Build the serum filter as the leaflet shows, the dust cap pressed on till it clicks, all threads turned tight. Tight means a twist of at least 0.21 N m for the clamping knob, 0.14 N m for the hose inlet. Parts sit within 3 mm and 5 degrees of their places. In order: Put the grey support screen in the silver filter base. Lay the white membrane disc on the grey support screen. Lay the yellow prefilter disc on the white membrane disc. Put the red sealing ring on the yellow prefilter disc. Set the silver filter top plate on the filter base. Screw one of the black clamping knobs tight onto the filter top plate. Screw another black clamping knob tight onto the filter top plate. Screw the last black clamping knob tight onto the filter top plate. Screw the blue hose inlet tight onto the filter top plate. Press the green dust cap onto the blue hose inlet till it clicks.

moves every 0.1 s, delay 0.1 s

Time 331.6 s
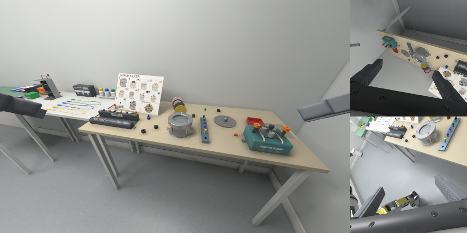C531 R559529296437566541575539553110e623545234 L436528298568561541429540558110e375547232 E519532

hold
B502500503
B506500512
B512500523
B518501535
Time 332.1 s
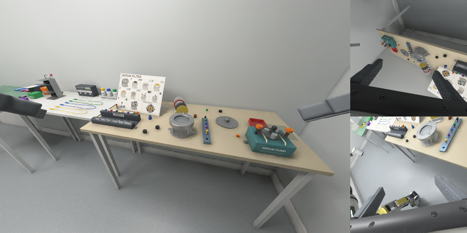C531 R559529296437566541575539553110e623546233 L436528298568561541429540558110e375547232 E519532

B524501546
R499500501 L499500500 B529501555
B533502563
B537502570
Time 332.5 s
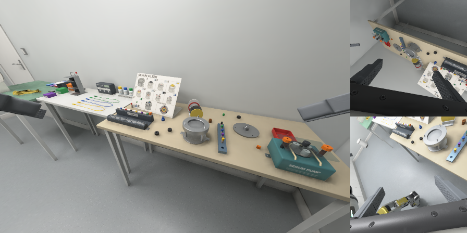C531 R559529296437566541575539553110e622545230 L436528298568561541429540558110e375547233 E519532

R499500501 B539503575
B541503577
B541503578
L499501500 B541503578
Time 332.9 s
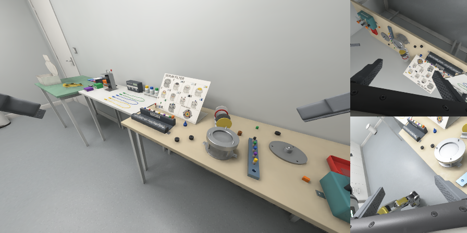C531 R559529296437566541575539553110e622545229 L435528298568561541429540558110e375547233 E519532

B539503576
B537503572
B534502566
B530502559
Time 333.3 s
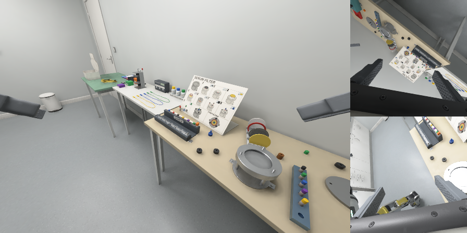C532 R559529296437566541575539553110e622545230 L435528298568561541429540558110e375547232 E519532

B526501550
L500500500 B521501539
B515500528
R501500499 L501499500 B508500517
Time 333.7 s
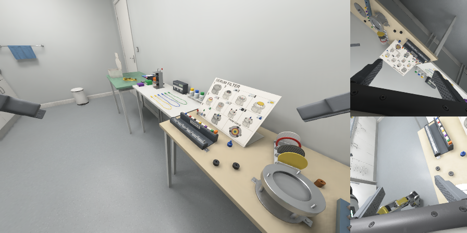C532 R559529296437566541575539553110e622545232 L435528298568561541429540558110e375547232 E519532

B503500505
B503500492
B508500480
L501501501 B513500468
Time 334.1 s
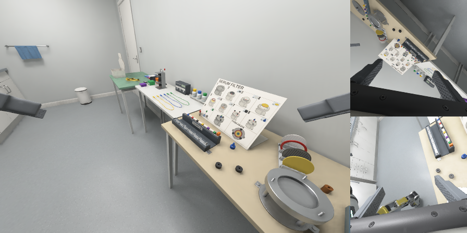C531 R559529296437566541575539553110e623545235 L436528298568561541429540558110e375547231 E519532

R501501501 L502501502 B518499456
R501500499 B521499445
B525498437
B527498431
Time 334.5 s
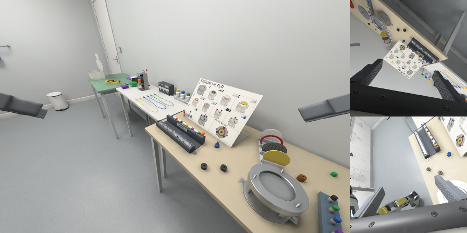C531 R559529296437566541575539553110e622545236 L436528299568561541429540558110e374547228 E519532

B529498426
B530498423
B530498423
B529498424
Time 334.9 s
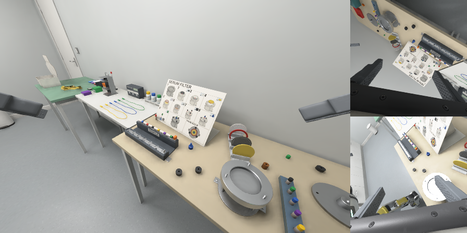C531 R559529296437566541575539553110e622545236 L436528299568561541429541558110e374546227 E519532

B528498428
B526498434
B523499442
B519499450
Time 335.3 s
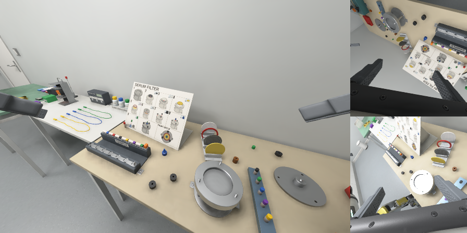C532 R559529296437566541575539553110e622545235 L436528299568561541429541558110e374546228 E519532

B515499461
B510500473
B505500486
R498500500 L498500499
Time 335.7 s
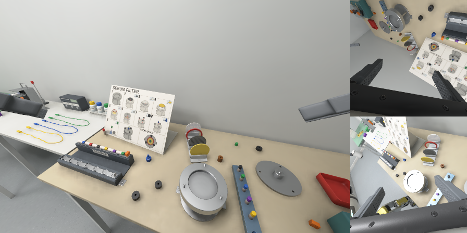C532 R559529296437566541575539553110e622545234 L436528298568561541429540558110e375546231 E519532

R499500500
hold
hold
hold
R500502500 L500502500
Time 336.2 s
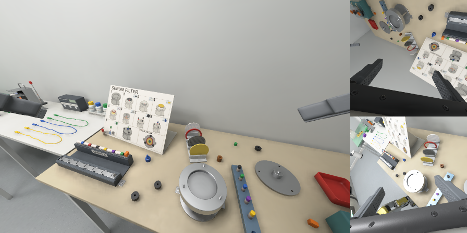C531 R559529296437566541575539553110e623545234 L436528298568561541429540558110e375547232 E519532

R500509500e500509500 L500509500e500509500
R500517500e500517500 L500517500e500517501
R500523500e500522499 L500523500e500522499
R500526500e500524498 L500526500e501523497
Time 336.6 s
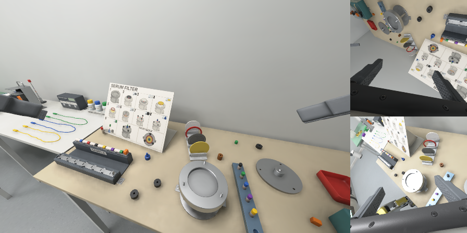C531 R559529296437566541575539553110e623545234 L436529298568561541429540558110e375546231 E519532

R500525500e500524498 L500525500e501523497
R500520500e500520499 L500520500e500520500
R500515500e500517502 L500515500e499517503
R500509500e499512504 L500509500e498512505
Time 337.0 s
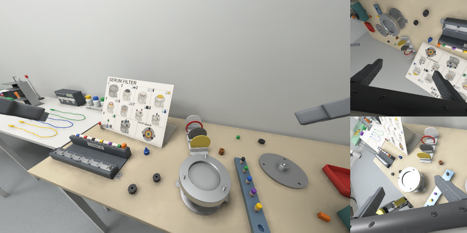C531 R559531296437566541575539553110e623546233 L436530298568561541429540558110e376547230 E519532

R500503500
L500500500
hold
hold
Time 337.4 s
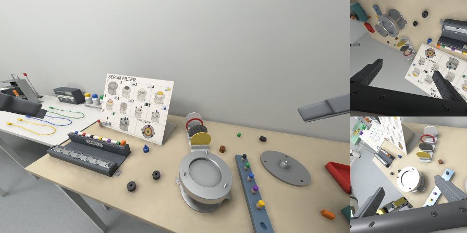C531 R559529296437566541575539553110e623546234 L436528298568561541429540558110e375547232 E519532

R496504507500501498500
R491509515499503497500
R484517528498506494500
R479523537498509492500
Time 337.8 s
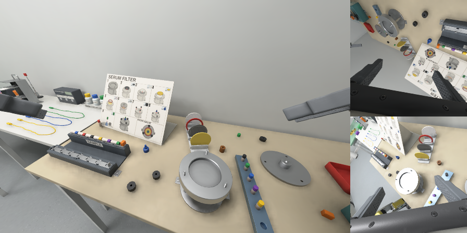C531 R556532300441569542578537550110e622546237 L436528298568561541429540558110e375547232 E519532

R475526542498510491500
R474526544499510491497
R474526545499510491500
R475527544500511491500
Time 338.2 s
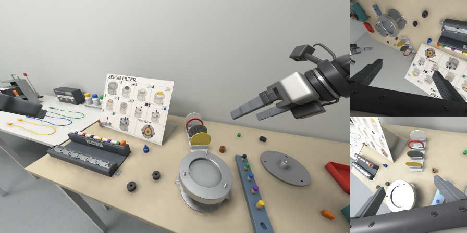C531 R546543319456577547589527538107e614544252 L436528298568561541429540558110e375547232 E519532

R476529543500511490500
R477532541500511491500
R479536538501511491500
R481540534502511491500
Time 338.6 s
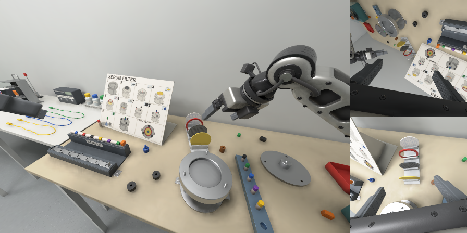C531 R536556337475582552596515523107e601543267 L436528298568561541429540558110e375547232 E519532

R483542532502511492500
R485541530502511493500
R488532522502508494500
R492521514502505496500
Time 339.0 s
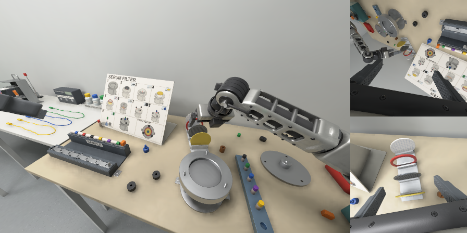C531 R529573350493583556600503508107e589547275 L436528298568561541429540558110e375547231 E519532

R497511507501503498500
hold
hold
R500500500
R500501500500500500497
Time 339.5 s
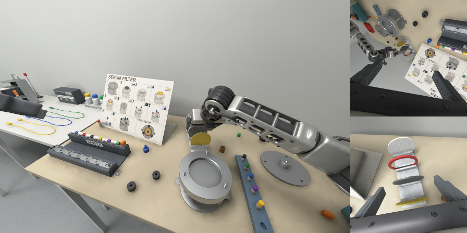C531 R527577352498582557600500504107e584548278 L436528298568561541429540558110e375547232 E519532

R499504502
R499509504500499500497
R499516507
R498522509
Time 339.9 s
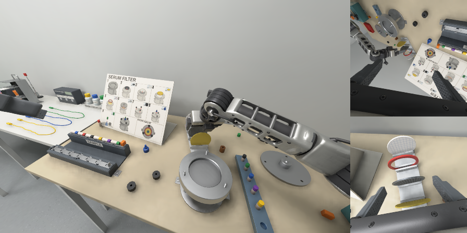C531 R527579354497582557600500505102e583549278 L436528298568561541429540558110e375547232 E519532

R498524508
R498521505
R499514502
R500509501500500500497
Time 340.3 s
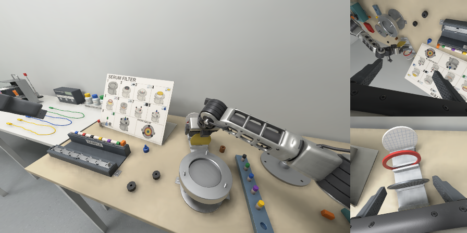C531 R526589356497582557600500505102e581553278 L436528298568561541429540558110e375547232 E519532

R500504500500500501497
R500501500
R501500500500500500500
hold
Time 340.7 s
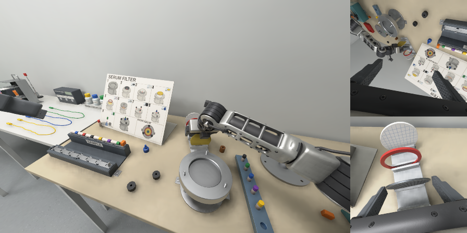C531 R526590357496582557600501505099e581555277 L436528298568561541429540558110e375547232 E519532

R500500500500500500489
hold
R500499500500500500497
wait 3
R500493500
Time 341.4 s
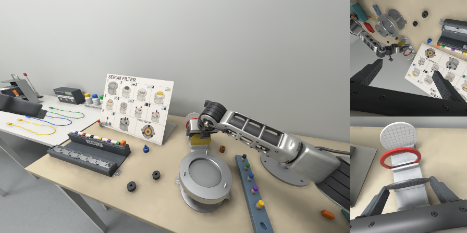C531 R526590357497582557600500505089e581554277 L436528298568561541429540558110e375547232 E519532

R500484500
R499472499500498499500
R499465497500494497500
R498468491500485491500
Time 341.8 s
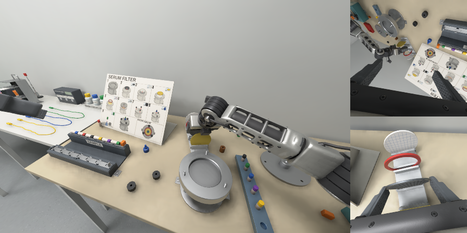C531 R526584356497582557600500506089e582551278 L436528298568561541429540558110e375547231 E519532

R498477485500475485500
R497485480501465480500
R496489477501459478500
R496491476502457477500
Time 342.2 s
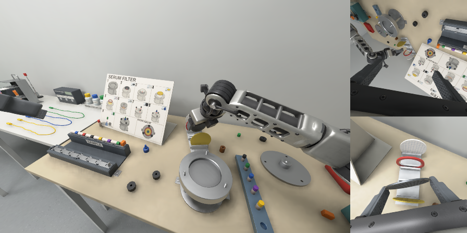C531 R525573351493583556590480540089e585543278 L436528298568561541429540558110e375547231 E519532

R496491476503456477500
R496491476503456477500
R496491475504456478500
R495491476505456478500
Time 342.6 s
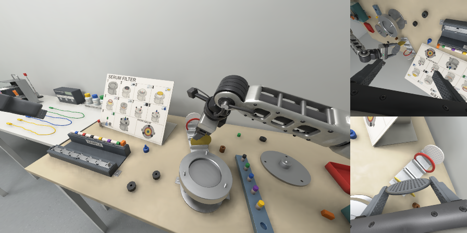C531 R523569340487584553537455581089e591537275 L436528298568561541429540558110e375547232 E519532

R496491476506456479500
R496491476506456479500
R496491476507455479500
R496491476508455480500
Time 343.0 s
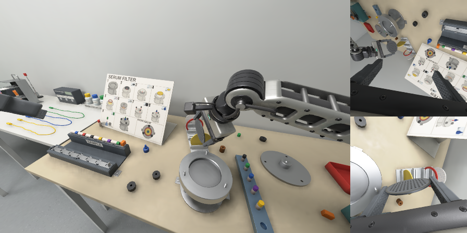C531 R522565330480585549466447578089e596531272 L436528298568561541429540558110e375547232 E519532

R496493475509455481500
R497497475510455481500
R497501476511455482500
R499505476511456482500
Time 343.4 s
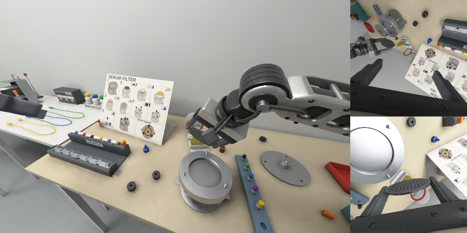C531 R520562319474585545414458529089e600528268 L436528298568561541429540558110e375547232 E519532

R500507475512456482500
R499508475513456483500
R499508477513458485500
R500506482510467488500
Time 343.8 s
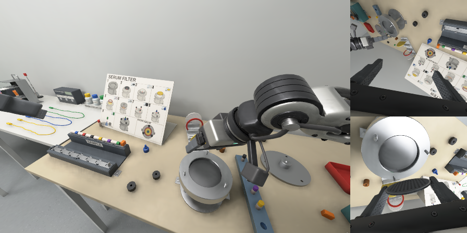C531 R519565308468585541409484463089e605528264 L436528298568561541429540558110e375547232 E519532

R500504488507478492500
R499502494504489496500
hold
hold
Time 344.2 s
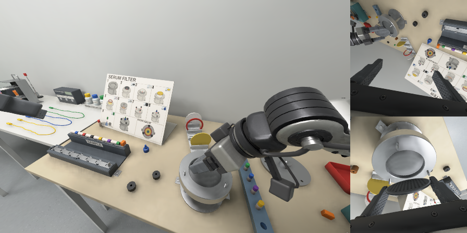C531 R519567303464585539427500432089e608529261 L436528298568561541429540558110e375547232 E519532

hold
R501504501501500501500
R501510501502500502500
R501516500503500504500
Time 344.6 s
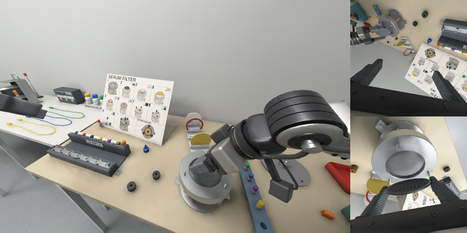C531 R519568303464584540427501432089e608530261 L436528298568561541429540558110e375547232 E519532

R500518500503500504500
R500515500502500502500
R501511501
R500507501
